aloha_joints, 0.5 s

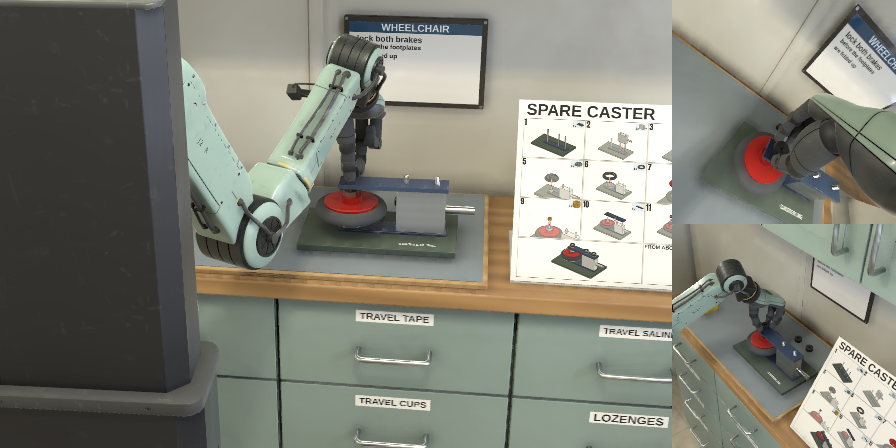R joints 27 26 98 14 -89 -20, 663 -218 1041, 0 0 -100, 100 -4 0, 19, tips 19 36 149, 31 74 150, 7 74 149, -14 52 68. Torso joints 748. Base. Camera -1099 -354 1788, 90 8 -43, 9 -100 0
[0.469, 0.446, 1.713, 0.252, -1.556, -0.350, 0.17, 0.019, 0.036, 0.149, 0.031, 0.074, 0.150, 0.007, 0.074, 0.149, -0.014, 0.052, 0.068, 0.748, 0.000, 0.000, 0.000]

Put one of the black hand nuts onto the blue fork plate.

[0.469, 0.445, 1.710, 0.253, -1.550, -0.351, 0.21, 0.019, 0.032, 0.149, 0.031, 0.077, 0.150, 0.007, 0.076, 0.149, -0.014, 0.051, 0.068, 0.748, 0.000, 0.000, 0.000]
